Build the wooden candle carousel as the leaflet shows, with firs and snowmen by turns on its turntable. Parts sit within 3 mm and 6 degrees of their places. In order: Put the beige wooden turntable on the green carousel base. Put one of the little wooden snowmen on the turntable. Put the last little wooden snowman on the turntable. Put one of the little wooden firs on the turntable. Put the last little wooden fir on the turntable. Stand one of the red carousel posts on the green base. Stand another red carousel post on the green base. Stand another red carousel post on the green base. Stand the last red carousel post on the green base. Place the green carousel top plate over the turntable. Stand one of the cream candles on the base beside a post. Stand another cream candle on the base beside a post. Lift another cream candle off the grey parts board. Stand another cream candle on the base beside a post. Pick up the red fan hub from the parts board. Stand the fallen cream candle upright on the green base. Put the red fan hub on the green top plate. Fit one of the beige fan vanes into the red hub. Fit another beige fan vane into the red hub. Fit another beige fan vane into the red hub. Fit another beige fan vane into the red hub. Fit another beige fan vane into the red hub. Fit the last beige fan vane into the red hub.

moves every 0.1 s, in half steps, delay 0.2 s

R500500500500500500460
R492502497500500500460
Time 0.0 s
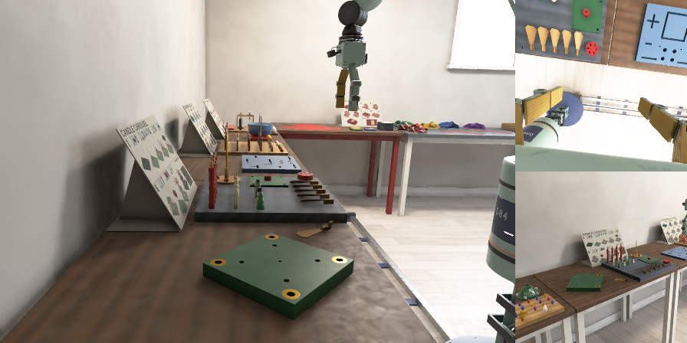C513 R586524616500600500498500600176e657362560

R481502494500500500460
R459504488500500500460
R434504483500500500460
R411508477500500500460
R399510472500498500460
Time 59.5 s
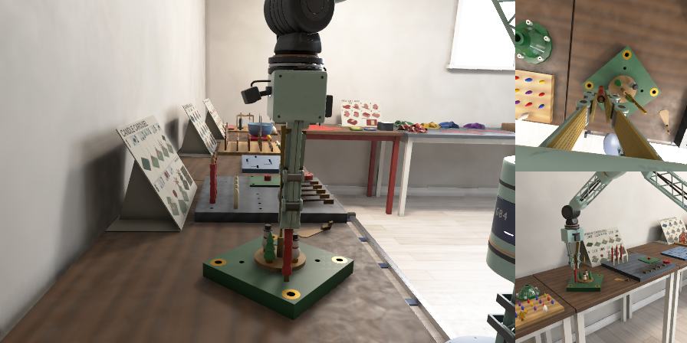C513 R515557409500600499495501600017e601406456

R500512500
R500512500
R500510500
hold
R500500500
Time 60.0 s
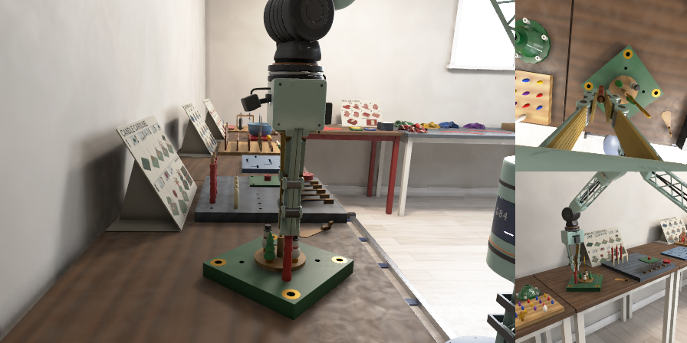C513 R515561409500600499495501600017e600408455

hold
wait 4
R500500500500500500512
hold
hold
hold
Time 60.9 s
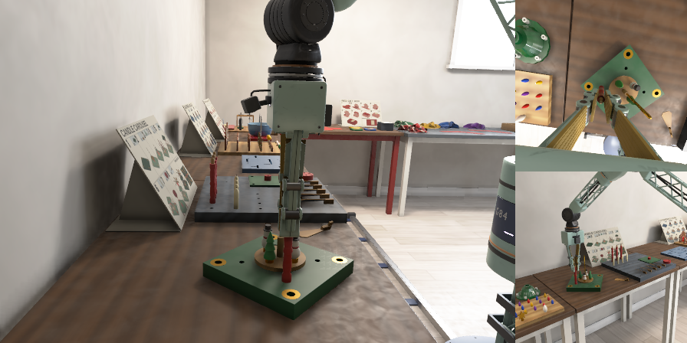C513 R515561409500600499495501600019e600408455

R500498500
R500488500
R500474500
R500458502
R500448500
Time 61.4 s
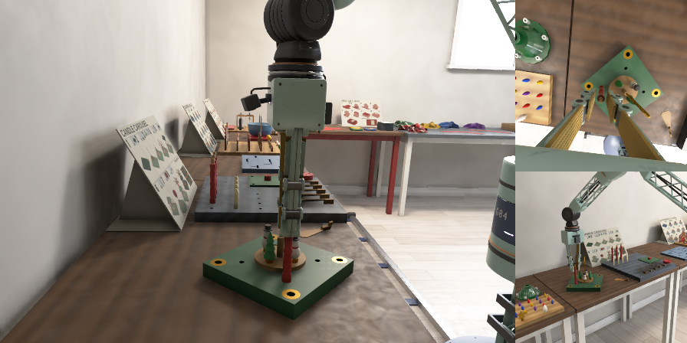C513 R515558409500600499495501600029e601406456

R500440500
R498434504
R494428519
R486422536
R476432559
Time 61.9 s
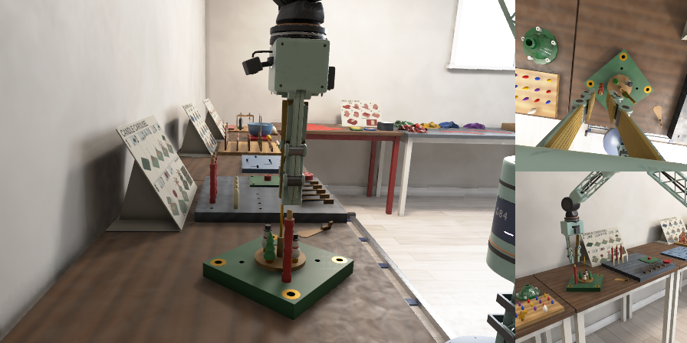C513 R515541411499600499495501600029e606399459

R466448580
R462468594
R460482601
R458492601
R458498603
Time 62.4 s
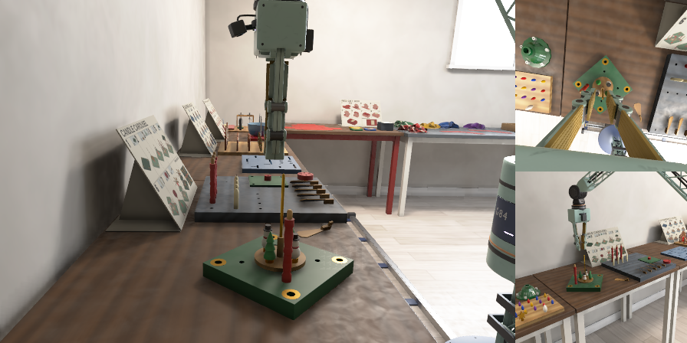C513 R506529432500600498495502600029e605394473

R458504603
R458506603
R458508601
R458510601504500502500
R460512601
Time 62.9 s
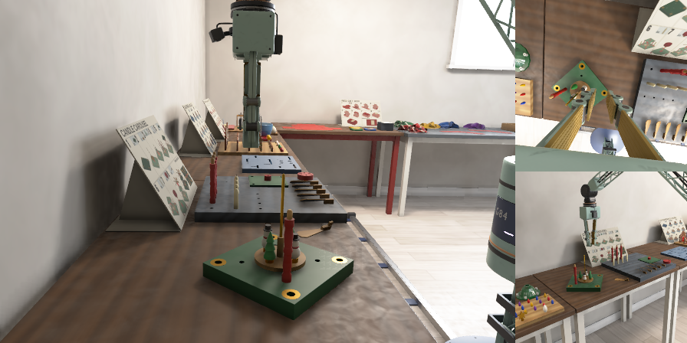C513 R495529460501600498495502600029e599396487

R458514603
R458514603
R460518601
R460518601
R458518601
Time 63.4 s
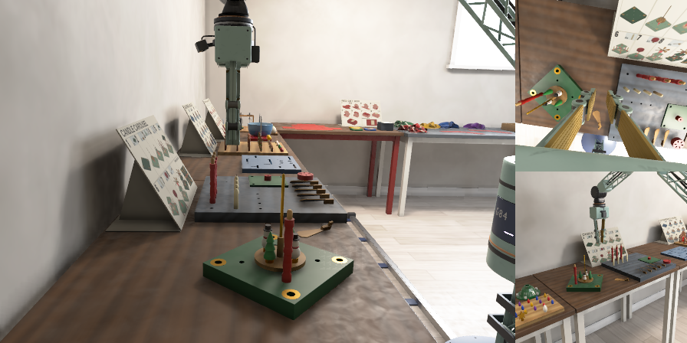C513 R485533484501600499495501600029e593400498

R458522601
R460526599
R465528592
R466532582
R474540561
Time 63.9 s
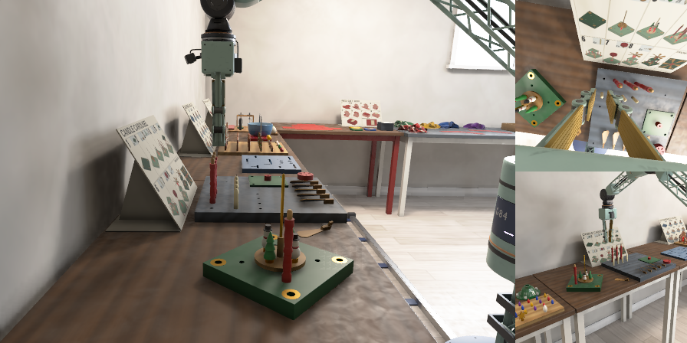C513 R474538511501600499495501600029e584409512

R484550538
R494554517
R496556504
R500556498
R500552498
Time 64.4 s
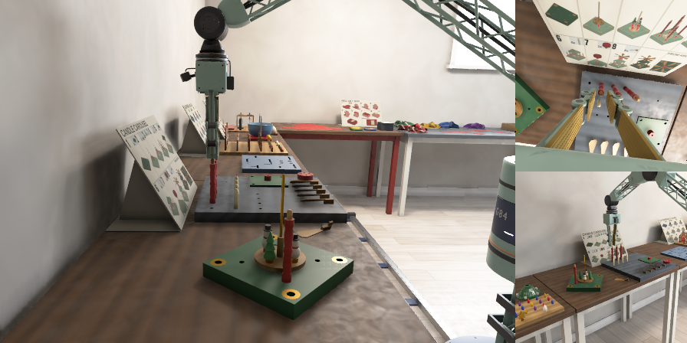C513 R470552523501600499495501600029e577420520

R500538500
R502522500
hold
hold
hold
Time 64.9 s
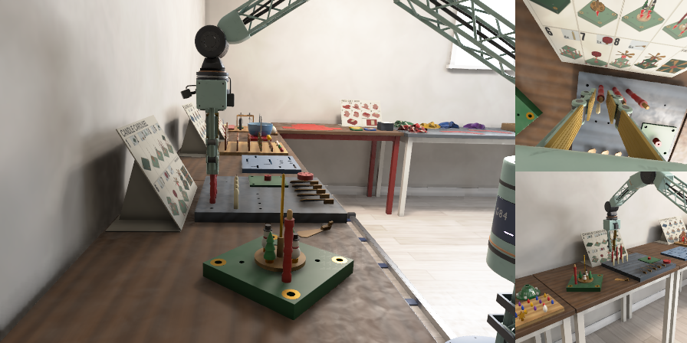C513 R470561523500600500495500600029e575423520

R500500500500500500481
hold
R500500498
hold
hold
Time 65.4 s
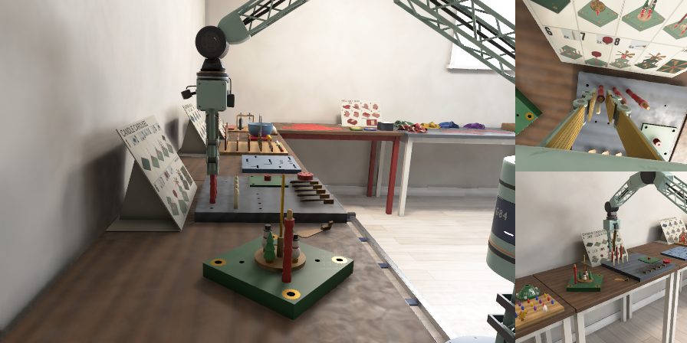C513 R470561523500600500495500600017e575423519

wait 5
R500498500
R500488500
R500476500
R500458500
R504444496
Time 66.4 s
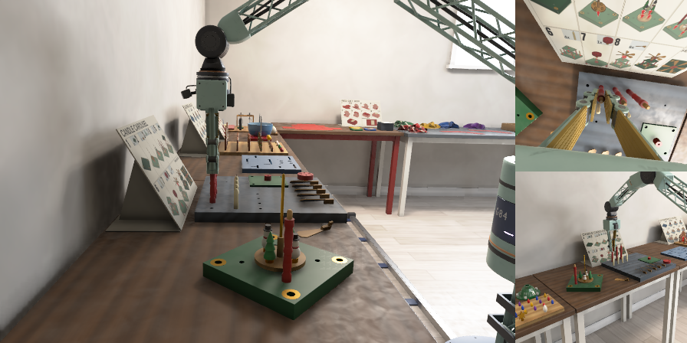C513 R470560523500600500495500600017e575422519

R514438478
R528442459
R542454437
R554466422
R561480413
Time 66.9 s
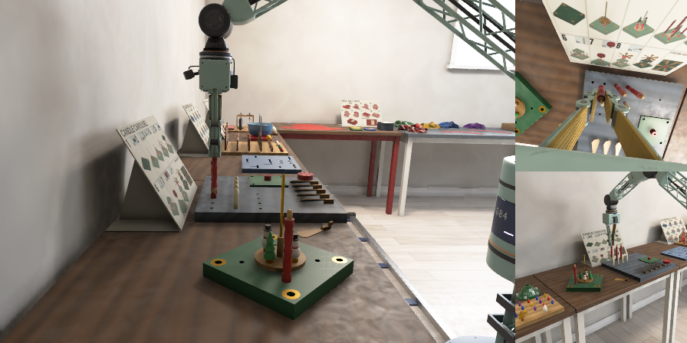C513 R474545517499600500495500600017e583410515

R561488411
R561494411
R563496409
R563498409
R561500409
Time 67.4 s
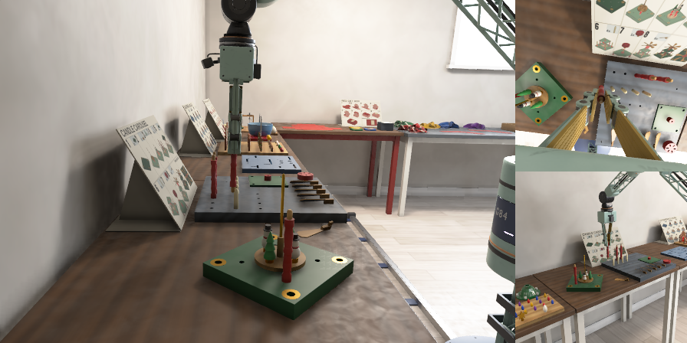C513 R490541493499600501495499600017e595398502

R561504411
R563506411
R563506411
R561506411
R561510411
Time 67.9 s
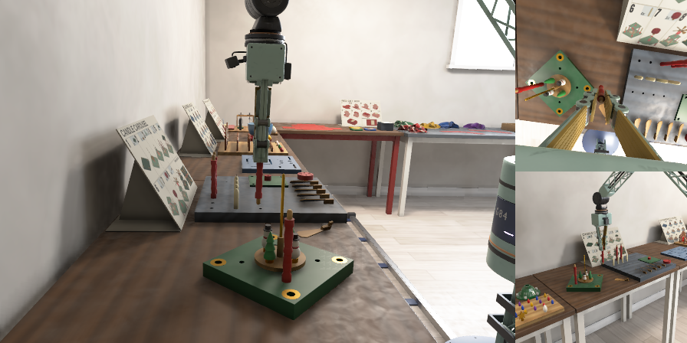C513 R505541472499600501495499600017e602392491

R561510411
R561514411
R559516411
R554520418
R549524431
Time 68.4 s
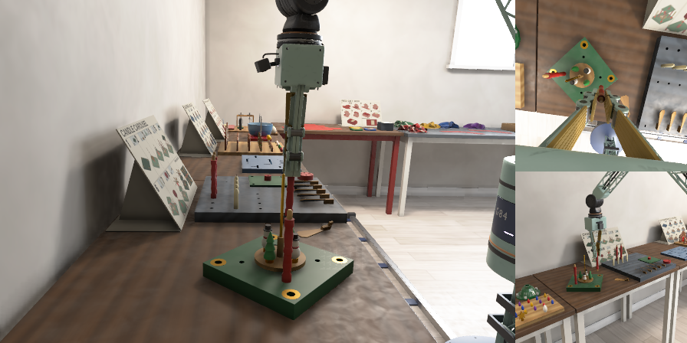C513 R523545445499600501495499600017e612387476

R537530448
R523534465
R510530483
R504522496
hold
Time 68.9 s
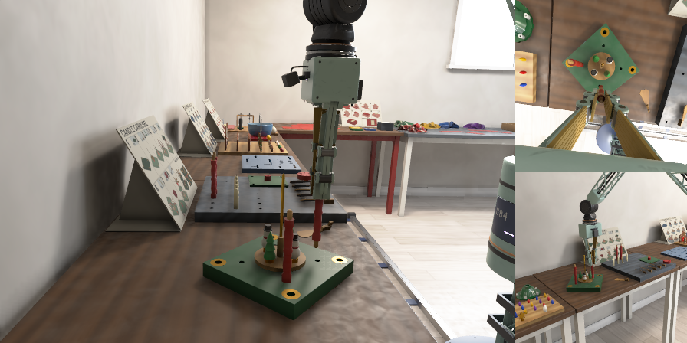C513 R533552431500600501495499600017e613389467

hold
hold
hold
R500502500
R500504500
R500508498
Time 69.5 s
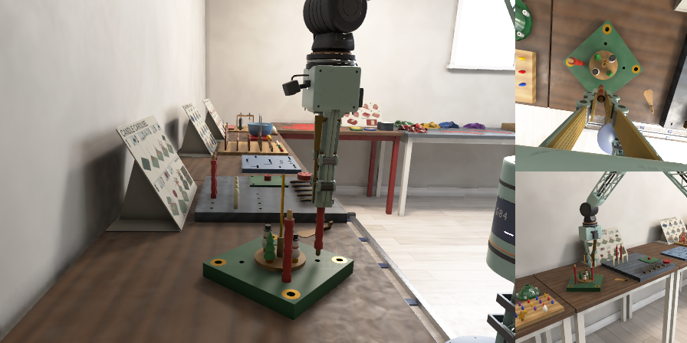C513 R533554431500600500495500600017e612390468

R500508498
R500508500
R500510502
R500510500
R500510500
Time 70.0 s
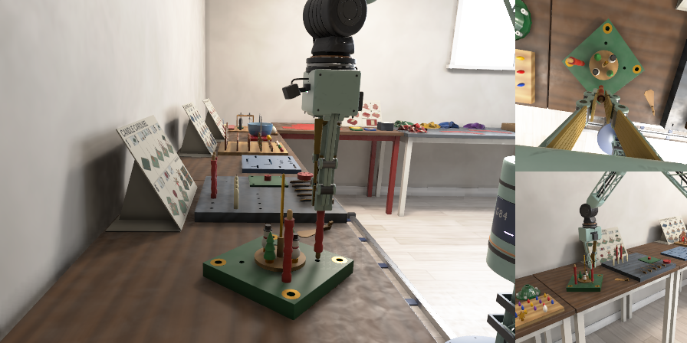C513 R533556430500600500495500600017e611391467

R500510500
R500510500
R500510500
R500510500
R500510500
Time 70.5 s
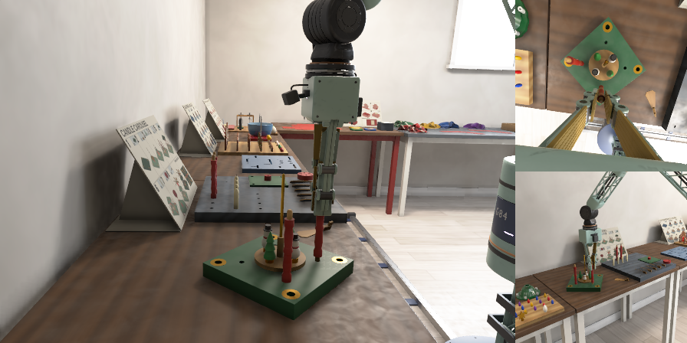C513 R533558430500600500495500600017e610392467

R500510500
R500508500
hold
R500500500
hold
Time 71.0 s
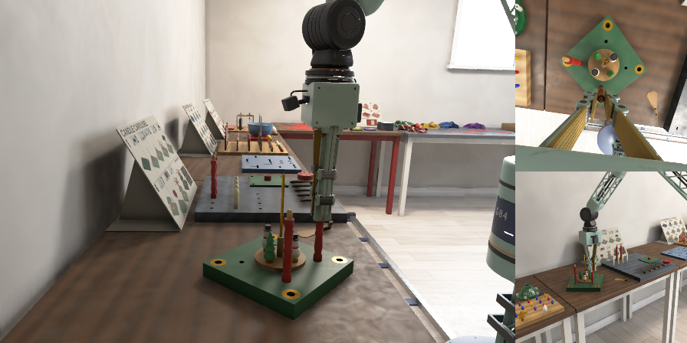C513 R533561430500600500495500600017e609393466

hold
hold
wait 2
R500500500500500500512
hold
hold
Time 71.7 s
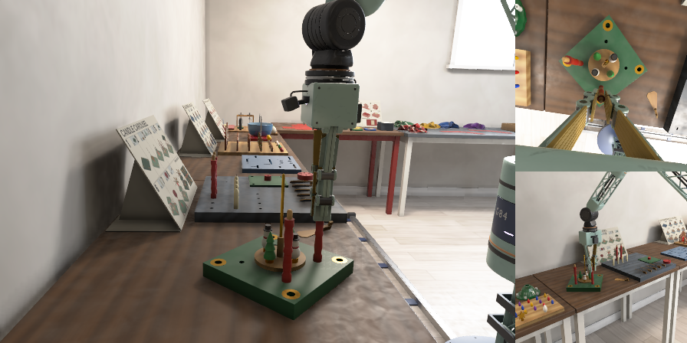C513 R533561430500600500495500600018e609393466

hold
hold
R500490500
R500478500
R500462500
R500450500
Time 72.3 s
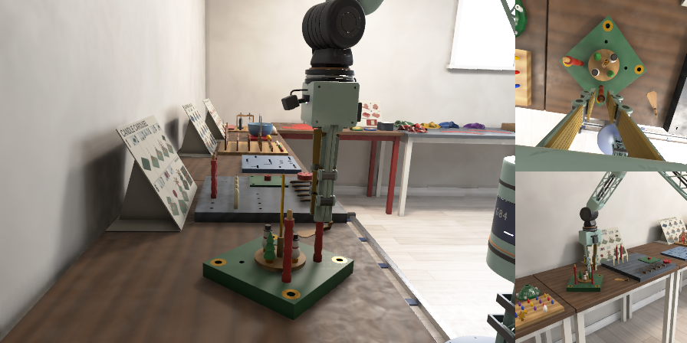C513 R533559430500600500495500600029e610392467

R498442504500500500500
R495440509
R483450528
R467462552
R453474575
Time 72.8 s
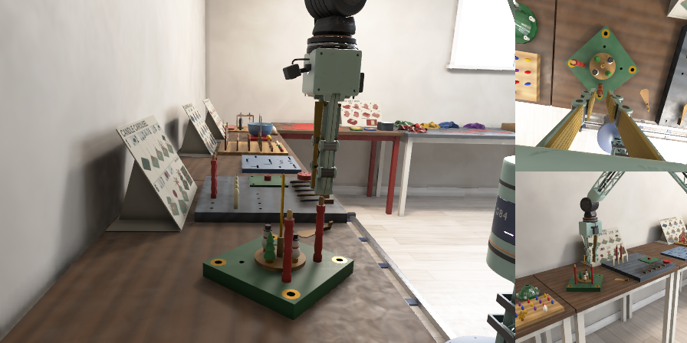C513 R531544433499600500495500600029e616385471

R445482590
R442490597
R440492597
R440494597
R440494597
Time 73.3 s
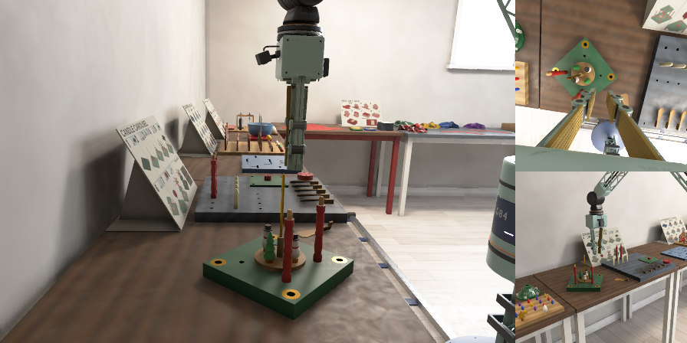C513 R519540454500600499495501600029e611386482

R442496597
R440498597
R440498597
R442498597
R442502597
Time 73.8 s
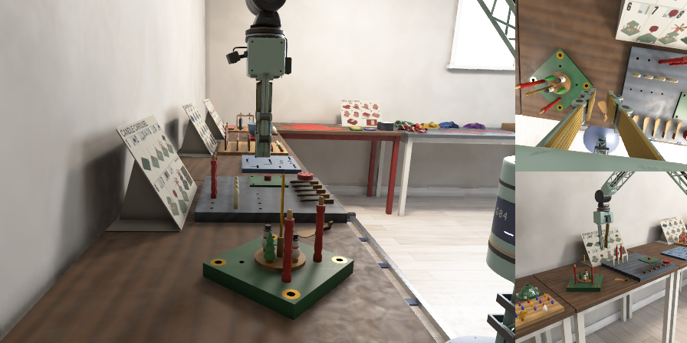C513 R501538482501600498495502600029e600392498

R440504599
R440504597
R440504597
R440506597
R440508597
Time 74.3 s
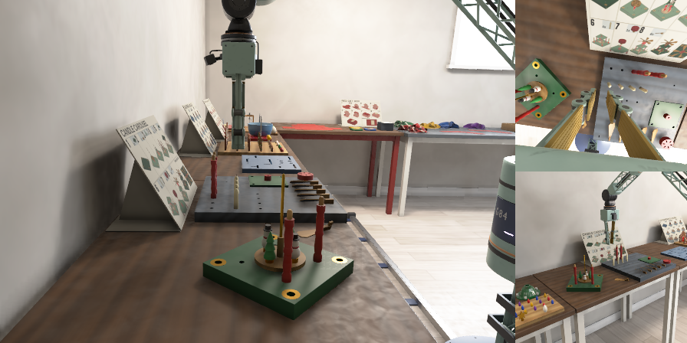C513 R486538508501600499495502600029e590402512

R443512592
R447518586
R457528569
R469540549
R483548526
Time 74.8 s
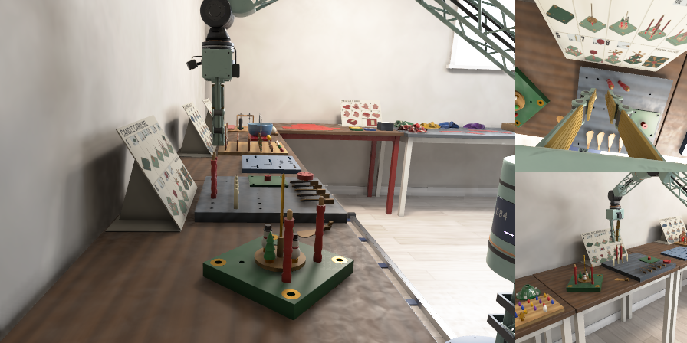C513 R471542532501600498495502600029e580415525

R491558509
R498558498
R500556498
R502544498
R502530500
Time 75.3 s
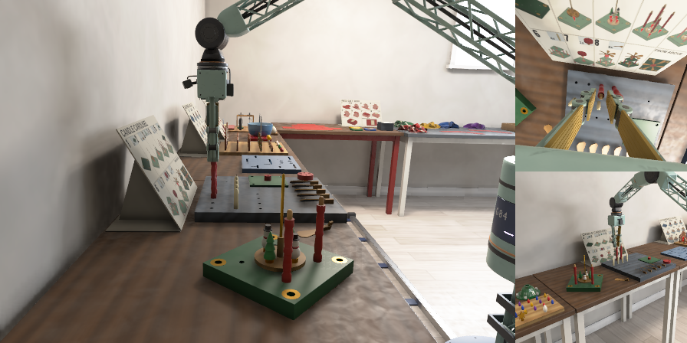C513 R469557535501600499495501600029e575423527

R500514498
hold
hold
hold
R500500500500500500480
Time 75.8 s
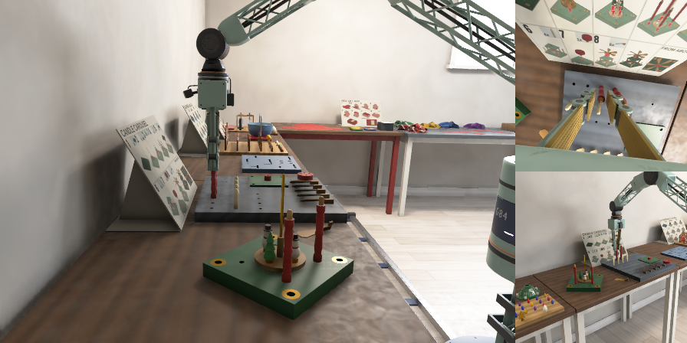C513 R469561535500600500495500600029e575424527

hold
hold
hold
hold
R500492500
R500480500
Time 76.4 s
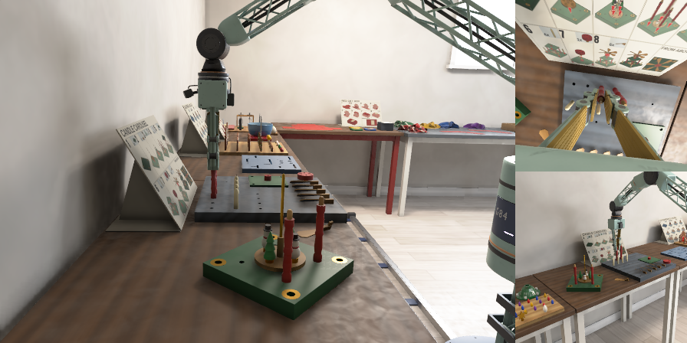C513 R469561535500600500495500600017e575424527

R502462496
R503448490
R509448467
R514458440
R519474414502500498500
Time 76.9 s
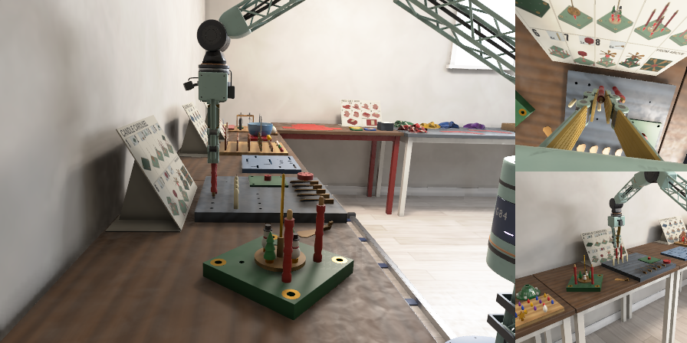C513 R469552533499600499495500600017e578418525

R524480397
R527486389
R527490389
R525492391
R525494391
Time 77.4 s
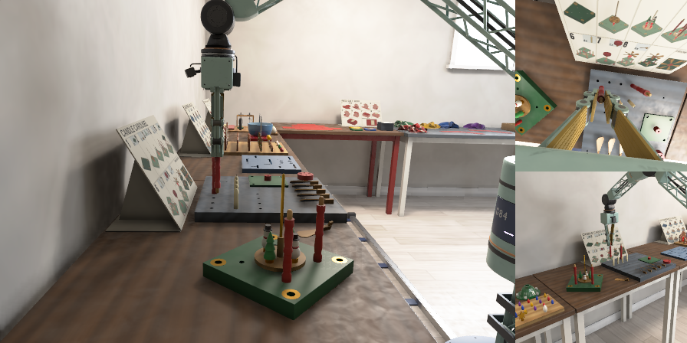C513 R475546508499600501495499600017e583411509

R527496389
R527496389
R525498389
R525500389
R527502389
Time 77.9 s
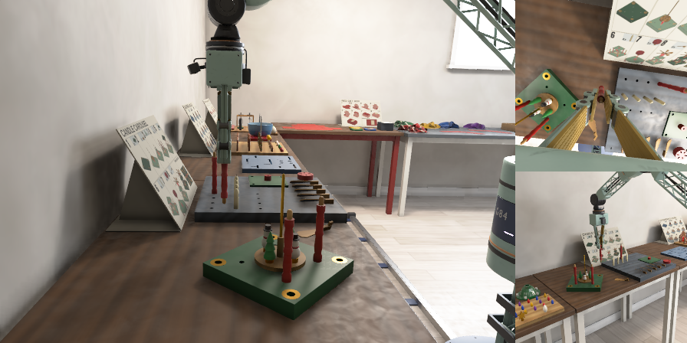C513 R482544479500600501495499600017e587408493

R527502389
R527504389
R527506389
R523512395
R522516403
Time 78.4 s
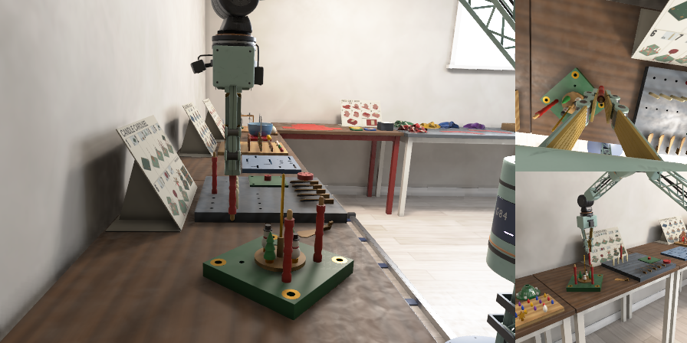C513 R489545449500600501495499600017e591408476

R518524424
R514530444
R507532469
R503526488
R500512500
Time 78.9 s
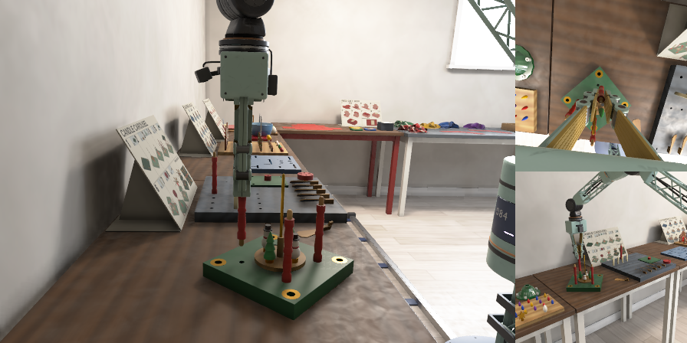C513 R494550429500600501495499600017e591412466

hold
hold
R500500500
hold
R500504500498500500500
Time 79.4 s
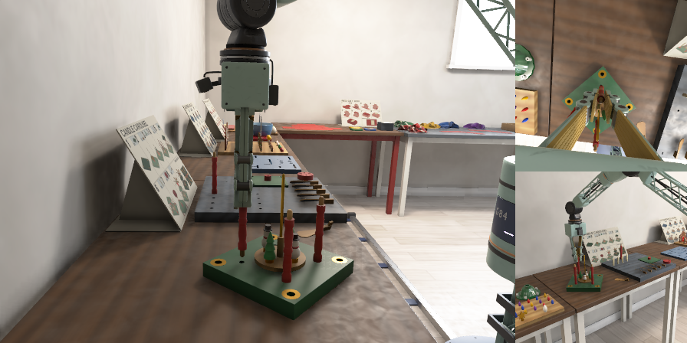C513 R494554427500600500495500600017e591413466

R498506500
R498508500
R500510500
R500510500498500502500
R500510500
R500510500
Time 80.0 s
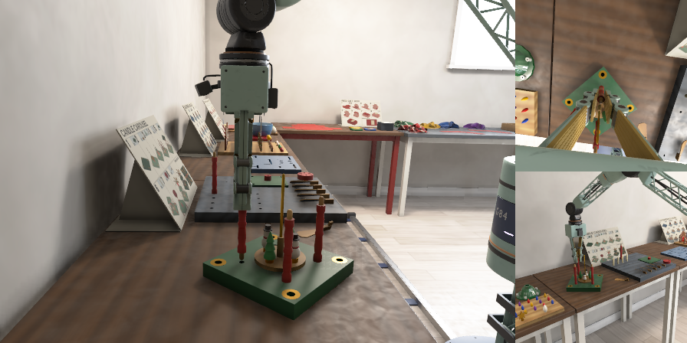C513 R494556427500600499495501600017e590414466

R500510500
R500510500
R500510500
R500510500
R500510500
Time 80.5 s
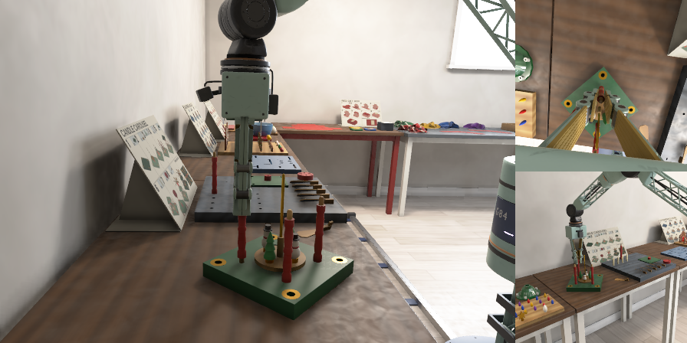C513 R494558427499600498495502600017e590415466

R500510500
R500510500
R500508500
hold
hold
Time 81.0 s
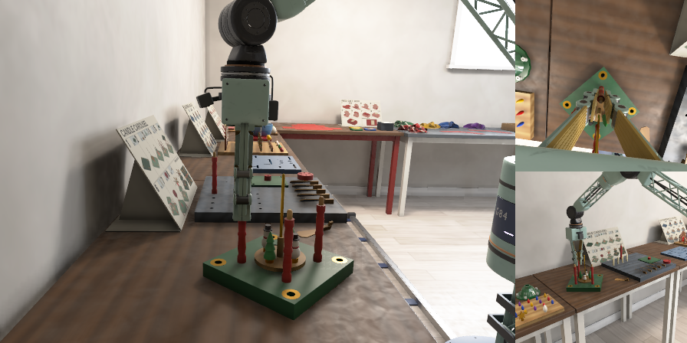C513 R494561427499600498495502600017e589416466

R500500500
hold
hold
hold
R500500500500500500512
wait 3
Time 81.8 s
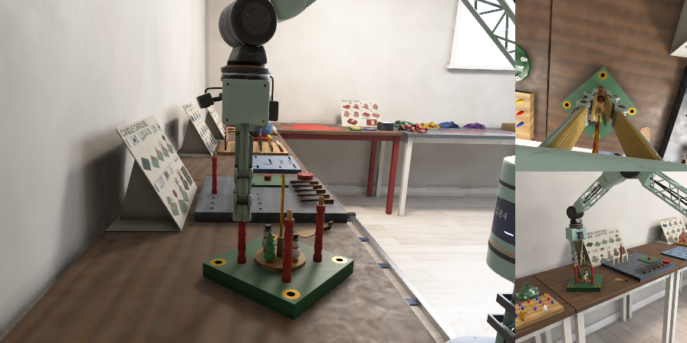C513 R494561427499600498495502600017e589415466

hold
R500490500
R500476500
R500456500
R500446500
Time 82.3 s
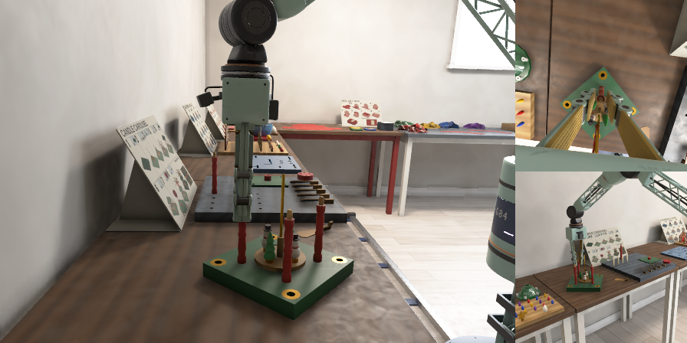C513 R494558427499600498495502600029e590414466

R499440506
R496444517
R492456541502500498500
R485466568
R479476593
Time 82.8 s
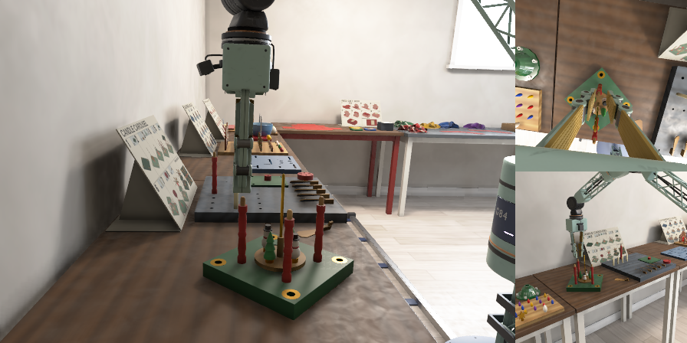C513 R493544431499600499495501600029e593408470

R477482607
R477488609
R477490611
R476494613
R475494611
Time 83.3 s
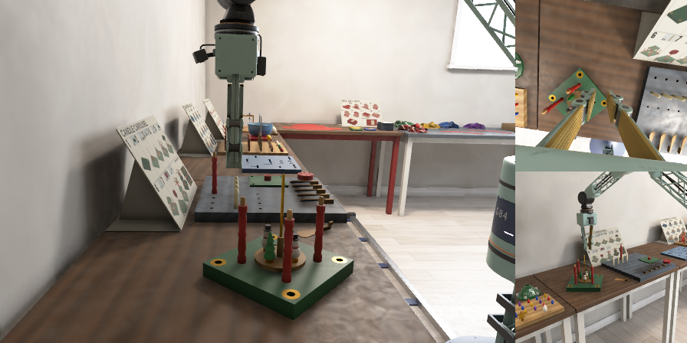C513 R487539459499600498495502600029e592404485

R477496609
R477498611504500500500
R477498613
R475498611
R475500611
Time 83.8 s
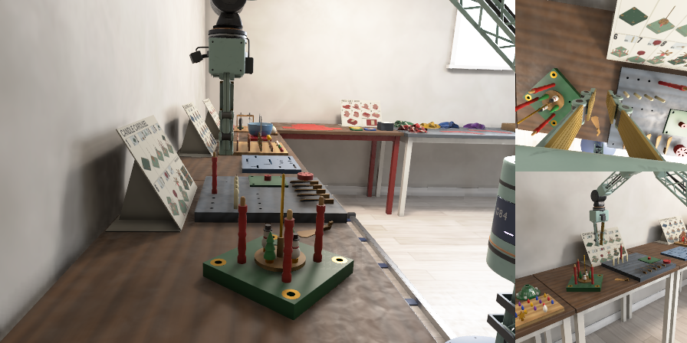C513 R482538486500600498495502600029e589405498

R475502611
R477504611
R477504611
R475506611
R475508611
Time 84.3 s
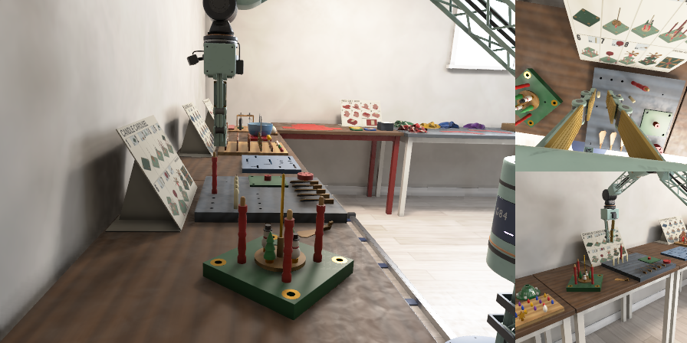C513 R475539518500600498495502600029e584410518

R477514605
R480520595
R486530574
R489540549504500502500
R493552525
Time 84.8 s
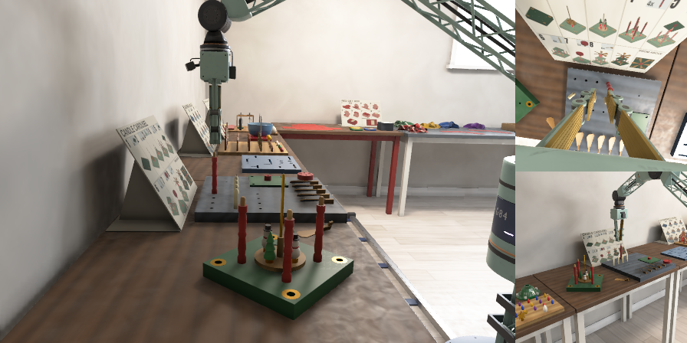C513 R469543545500600498495502600029e579418532

R499558506
R500558498
R500552496
R500540498
R500526500
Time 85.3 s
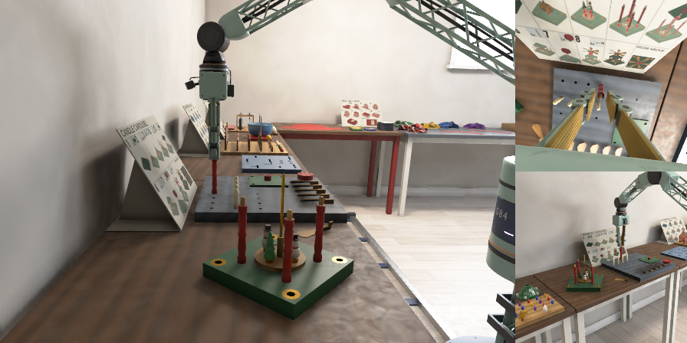C513 R468557548500600500495500600029e575425534

R500508500
R500502500
hold
hold
R500500500500500500481
